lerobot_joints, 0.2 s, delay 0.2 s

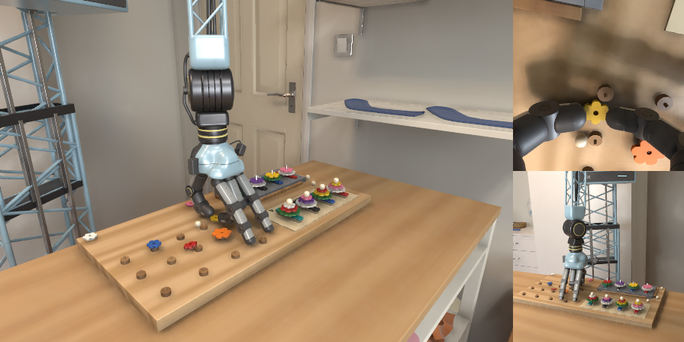R joints 10 76 -4 101 51 5 -41, 607 -137 31, 0 0 -100, 94 -35 0, 17, tips 0 -24 157, 30 116 164, 0 17 159, -30 117 163. Torso joints 881. Camera 895 -757 373, -28 90 -32, 95 30 -1
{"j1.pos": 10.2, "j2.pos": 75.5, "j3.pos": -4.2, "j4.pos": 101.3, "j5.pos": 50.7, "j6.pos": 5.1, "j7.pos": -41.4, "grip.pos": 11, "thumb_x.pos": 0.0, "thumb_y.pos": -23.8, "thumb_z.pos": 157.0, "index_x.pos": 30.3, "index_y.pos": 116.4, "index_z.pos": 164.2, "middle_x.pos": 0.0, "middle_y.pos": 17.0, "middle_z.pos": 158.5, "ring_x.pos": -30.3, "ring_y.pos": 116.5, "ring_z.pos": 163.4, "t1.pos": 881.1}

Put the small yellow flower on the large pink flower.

{"j1.pos": 7.0, "j2.pos": 71.4, "j3.pos": -5.7, "j4.pos": 104.4, "j5.pos": 50.9, "j6.pos": 6.8, "j7.pos": -40.3, "grip.pos": 1, "thumb_x.pos": 0.0, "thumb_y.pos": -21.5, "thumb_z.pos": 156.4, "index_x.pos": 30.3, "index_y.pos": 109.6, "index_z.pos": 168.9, "middle_x.pos": 0.0, "middle_y.pos": 13.1, "middle_z.pos": 157.8, "ring_x.pos": -30.3, "ring_y.pos": 103.6, "ring_z.pos": 172.1, "t1.pos": 880.9}
